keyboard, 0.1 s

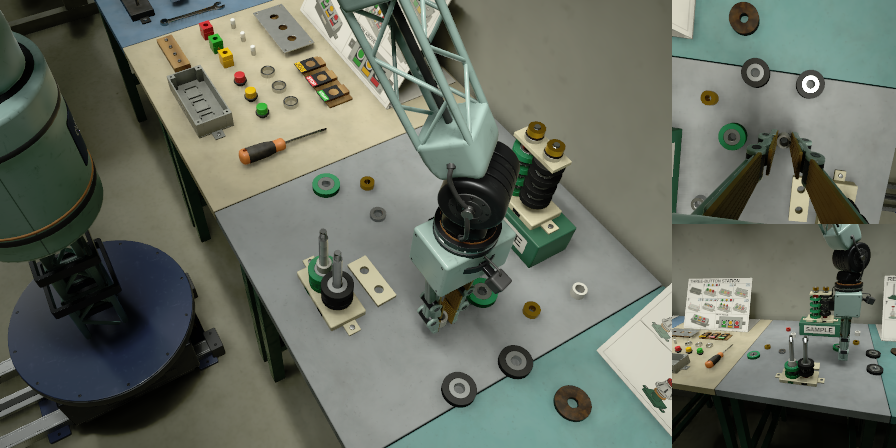R 179 925 494, 0 100 0, -87 0 -49, 25. Camera 970, 0 81 59, 100 0 0

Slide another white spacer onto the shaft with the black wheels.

> a11 r18 w2 x8
